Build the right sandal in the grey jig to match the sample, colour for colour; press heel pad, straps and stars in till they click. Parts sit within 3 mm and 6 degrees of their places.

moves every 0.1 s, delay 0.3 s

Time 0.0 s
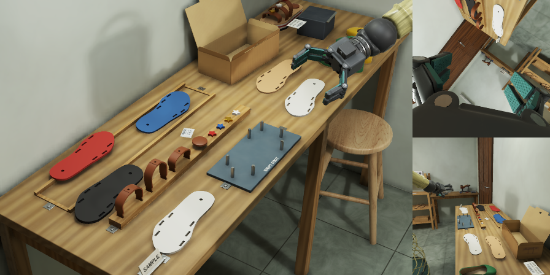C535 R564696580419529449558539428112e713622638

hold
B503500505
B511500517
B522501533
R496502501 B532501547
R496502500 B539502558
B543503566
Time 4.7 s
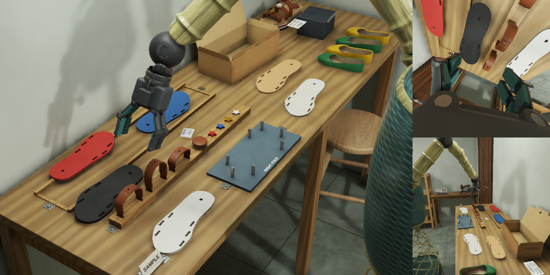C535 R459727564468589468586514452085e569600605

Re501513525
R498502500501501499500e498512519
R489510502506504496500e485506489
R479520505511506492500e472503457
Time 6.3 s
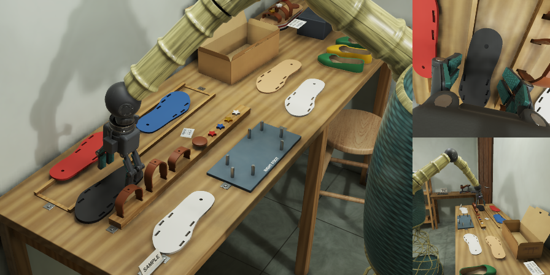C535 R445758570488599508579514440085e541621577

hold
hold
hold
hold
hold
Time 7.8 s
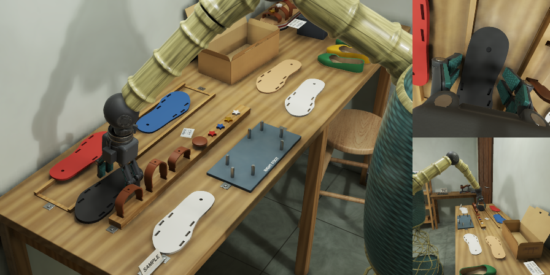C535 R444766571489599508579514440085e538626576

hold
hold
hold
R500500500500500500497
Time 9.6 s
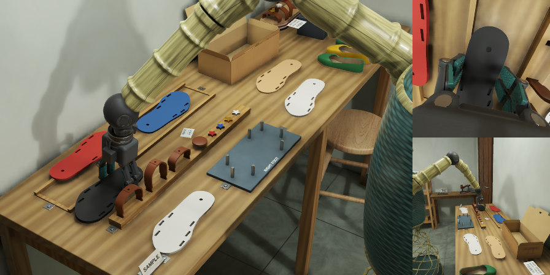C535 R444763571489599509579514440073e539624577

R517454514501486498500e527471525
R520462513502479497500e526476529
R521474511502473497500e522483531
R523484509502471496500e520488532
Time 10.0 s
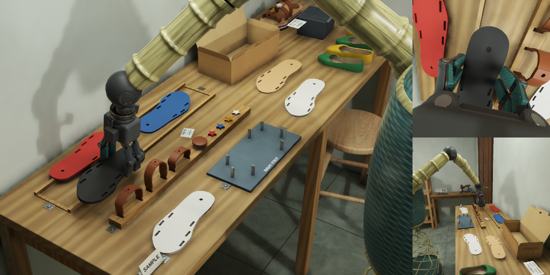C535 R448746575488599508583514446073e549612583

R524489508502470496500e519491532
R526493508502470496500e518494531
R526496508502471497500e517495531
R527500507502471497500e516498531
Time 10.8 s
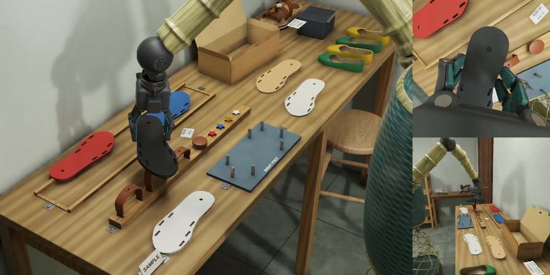C535 R469734582491599506596507528073e566604609

R527506505501471496500
R527507506501471497500
R526507505501471498500e515508530
R526506505501471498500e515510531
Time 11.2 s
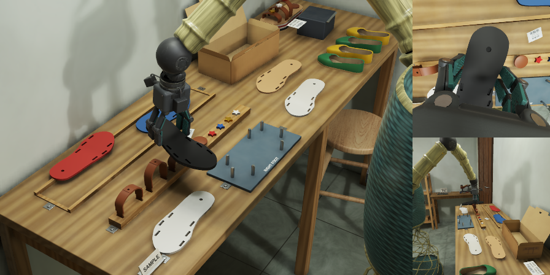C535 R480737585493600505574502567073e572606621

R527507506501471497500
R527506506501470497500
R527506505501470497500e515511527
R527507506500471497500
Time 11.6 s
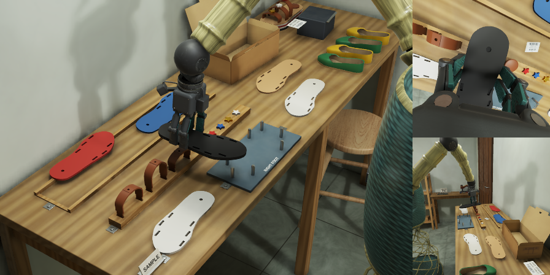C535 R492740587494600503538499593073e579609634

R526508506500471498500
R526507506500470498500e517513525
R527506505500470498500e517514525
R527507506500471498500e517513524
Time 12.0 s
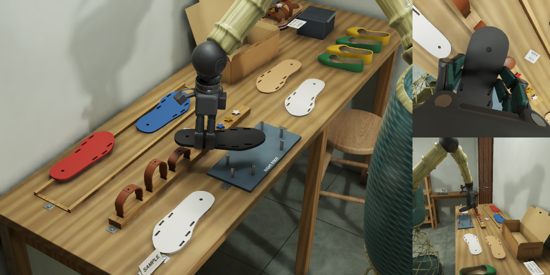C535 R504743590496600502494498600073e586614645

R527507506500471498500e517513522
R529508506500470498500e519514522
R531509507500472498500e520513521
R532509508500478498500e520511519
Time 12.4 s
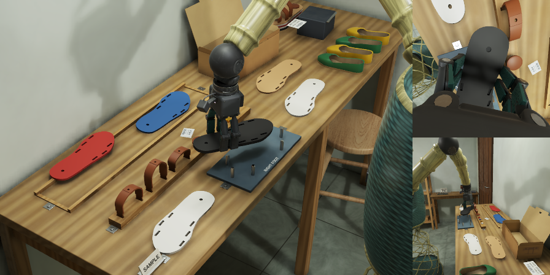C535 R515746593498600501450498587073e594619655

R530510508500485499500
R519511505
R507512501500498499500
R499509499
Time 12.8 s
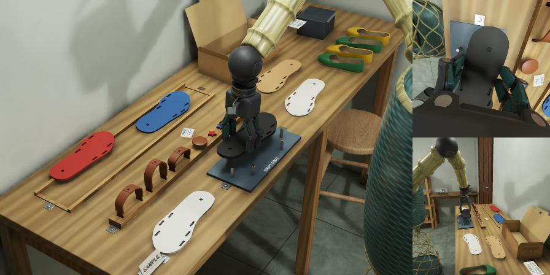C535 R529750596499600500422500562073e603624664

R499506499
R500502500
hold
hold
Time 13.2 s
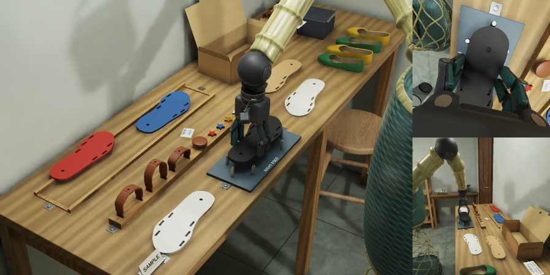C535 R532754596500600500419501559073e601626664

hold
hold
hold
hold
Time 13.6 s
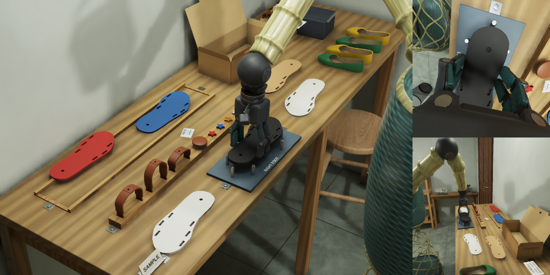C535 R532755596500600499420500559073e601626664

R500504498500500501500
R500508498500500502500
R500510498
R500510499e495506502
R500510499
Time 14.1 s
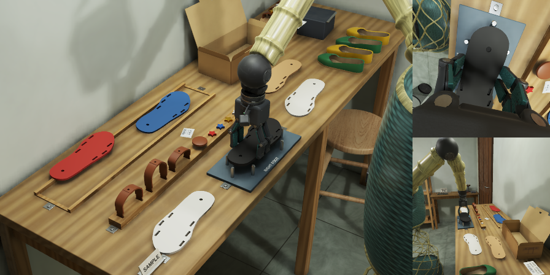C535 R532756596499600499420499559073e601626664

R500510500
R500509500
R500509500
R500507500
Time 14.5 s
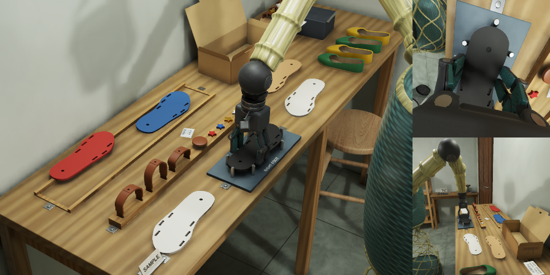C535 R532761596498600499420499559073e598628664

R500505500
R500503500
hold
hold
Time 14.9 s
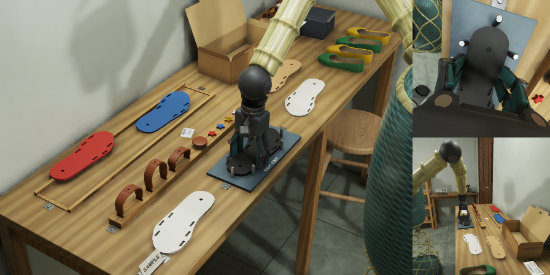C535 R532764596498600499420499560073e596630664

hold
hold
R500500500
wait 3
R500500500500500500510
R500500500500500500508
hold
hold
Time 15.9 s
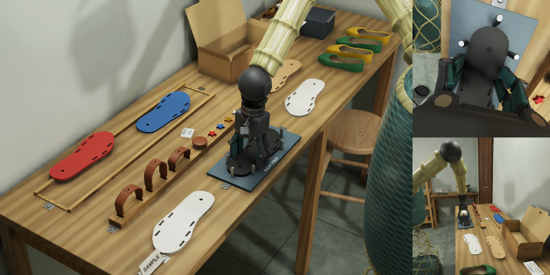C535 R532764596498600499420499560076e596630664

hold
hold
R500491499
R501482501500501500500
R506473509501505501500
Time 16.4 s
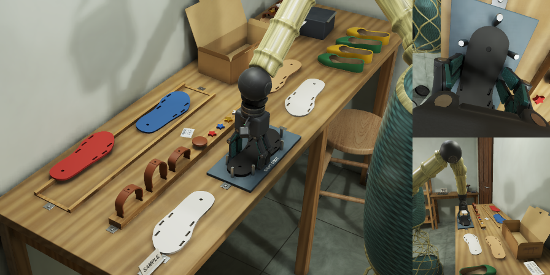C535 R532764596498600499420499560081e596630664

R511470519501510502500e539487509
R516477528502518503500e545490511
R519487534503525504500e544491509
R518493533503529505500e540492507
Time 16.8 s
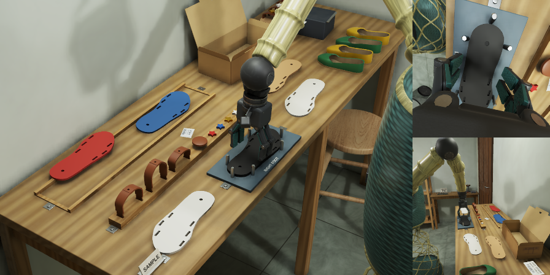C535 R534754600497600501425497566081e607624665

R517496531503530507500e536494506
R516498530503530507500e534497507
R516499530502529508500
R516500530501529508500
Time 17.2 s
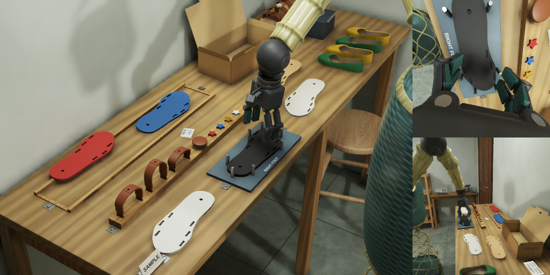C535 R542750614490599507457490590081e625622669

R516500530501529508500e537507510
R516499530500529509500e539513511
R517500530499529509500e542517512
R517500530497529508500e543521511
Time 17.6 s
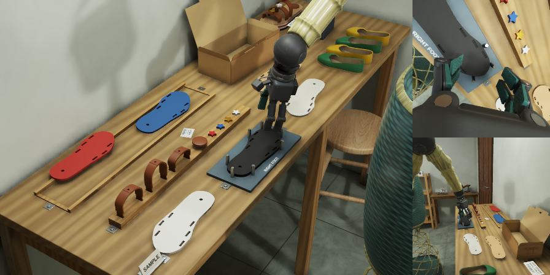C535 R549750627482597514501486599081e641624673

R516500530496529507500e544525511
R516499530495529506500e544527509
R517499530494529505503e543528507
R517500530493530504500e541528506
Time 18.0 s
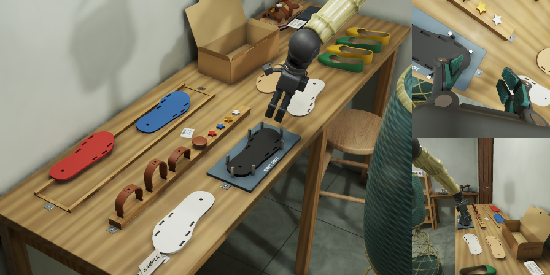C535 R556750640477596518544493589081e661633678

R516500529493528503500e536527504
R512500521495520501500e524519502
R508500513497513500500
R505500509498510499500
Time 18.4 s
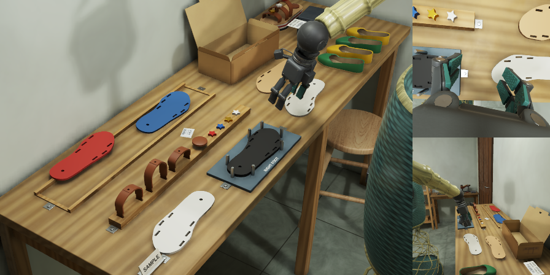C535 R563750653478596518578506562084e679646680

R504499508498509500500
R505499509498508500500e510512501
R505500509497508500500e518539507
R505500509497509500500e522564511
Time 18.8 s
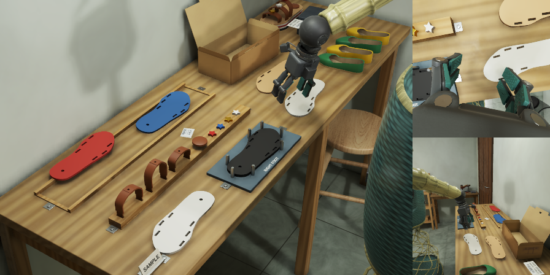C535 R566750658481597517587509548084e684650680

R506500510497511499500e519575511
R507500511497511499500e515564506
R507501511497511499500e512550502
R507500510497511499500e508541500
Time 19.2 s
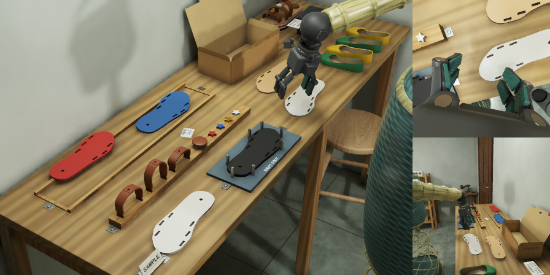C535 R569750662483598514593511535084e693674684

R508500513496514498500
R512500521494521498500e508536497
R515500526493527497500e510530496
R519501531492532496500e511521495
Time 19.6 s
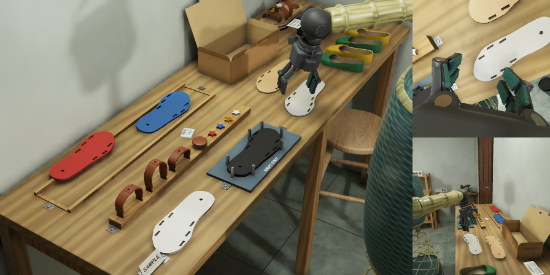C535 R572750668487599511598511516084e697694684

R520502532493532496500e509510495
R520503534495530495500e510507495
R520507534496526495500e508511495
R516512530498517497500
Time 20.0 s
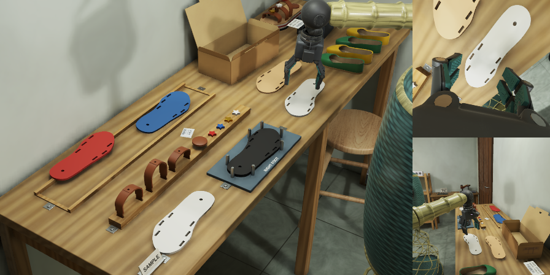C535 R579751680495600504596506474084e702704682

R512517521499509498500
R505516510
R501512502
R499507499501500500500
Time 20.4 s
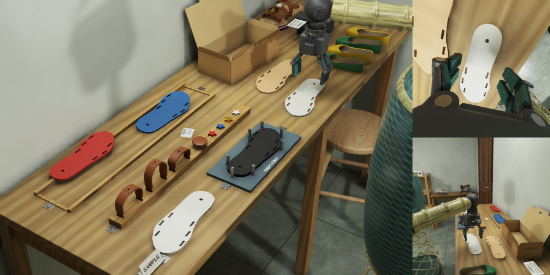C535 R587756693500600499585500448084e705710680

R499504498
hold
hold
hold
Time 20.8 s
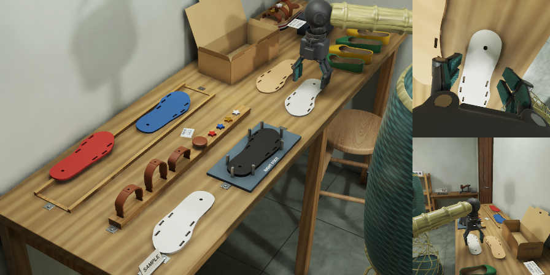C535 R587760693500600500585500447084e706710679

hold
hold
hold
hold
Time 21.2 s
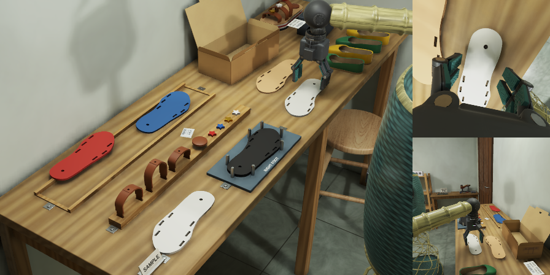C535 R587760693500600500585500448084e706710679

hold
hold
hold
R500499499
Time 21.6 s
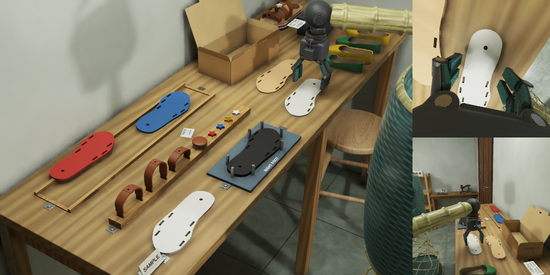C535 R587760693500600500585500448084e706710679

R500499498
hold
R499499499
hold
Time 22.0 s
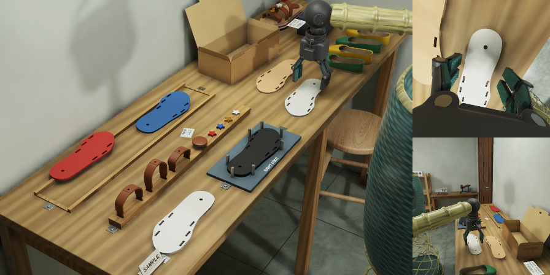C535 R587760693500600500585500448084e706710679

hold
R499505500
R498512500
R498515500
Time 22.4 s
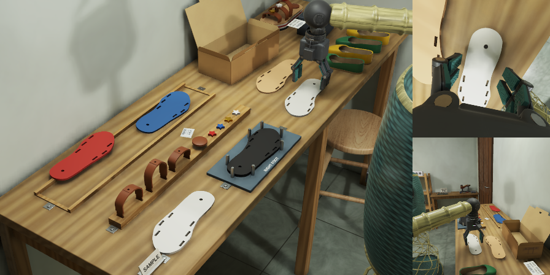C535 R587760693500600500585500448084e706710679

R499514500
R499510500
R499505500
R499502499
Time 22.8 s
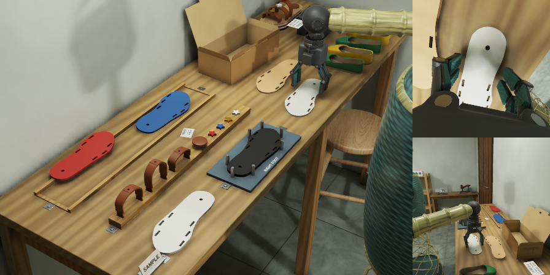C535 R586766693501600500585499448084e705709680

hold
hold
R500499500500500500496
hold
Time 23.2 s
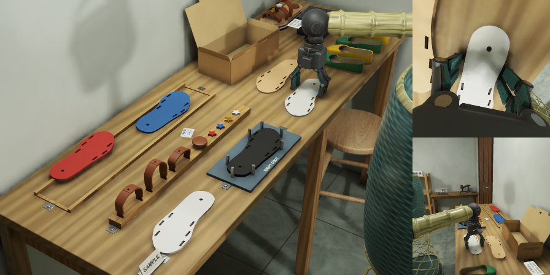C535 R586767693500600500585500448084e705709680

hold
R500500499501500500496
hold
R500499499500500500500
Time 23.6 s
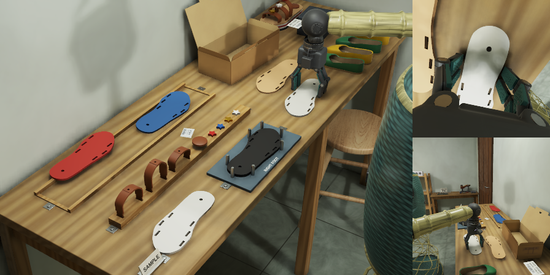C535 R586767693500600500585499448080e705709680

R500499500500500500497
hold
hold
R500500499500500500490
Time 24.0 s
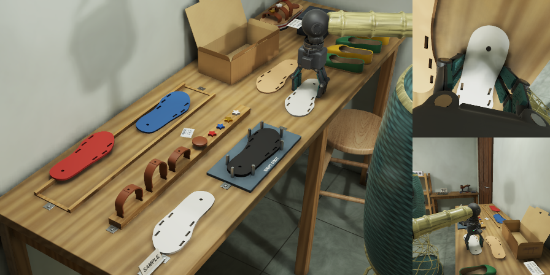C535 R586767693500600500585500448074e705709680

hold
hold
hold
hold
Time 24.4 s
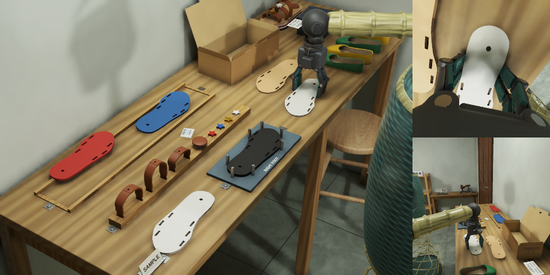C535 R586767693500600500585500448073e705709680

hold
R500492499
R499482498500499500500
R495471492500494500500
R491465484500488500500
R486470475500480500500
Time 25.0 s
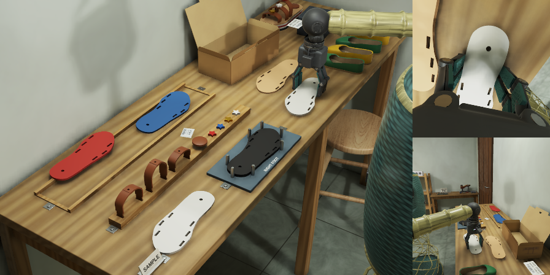C535 R586764693500600500585500448073e705709680

R483479469500474500500
R482487468500471500500
R483492468499470500500
R483496469499470500500
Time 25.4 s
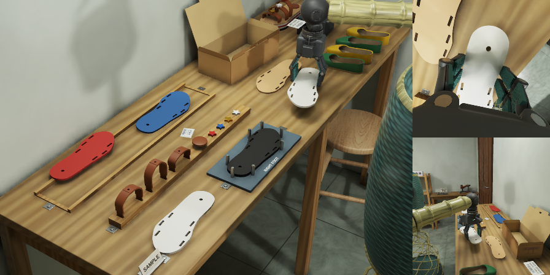C535 R581752684500600501596500474073e700700683

R483498470499471500500
R483499470499471500500
R483498469499470500500
R483499468500470501500
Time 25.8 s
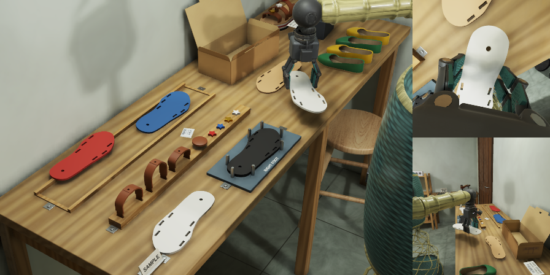C535 R573750671500600501598500518073e692687686

R483499469500471501500
R483500470499471500500
R483500469499470500500
R483499469499470501500
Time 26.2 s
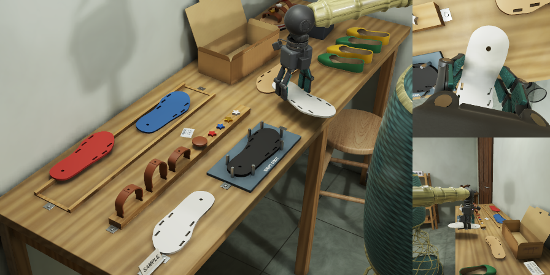C535 R566749657500600501581499558073e680673688

R483499469500470501500
R483499469500471500500e465480499
R482500469499471500500
R483500469499470500500
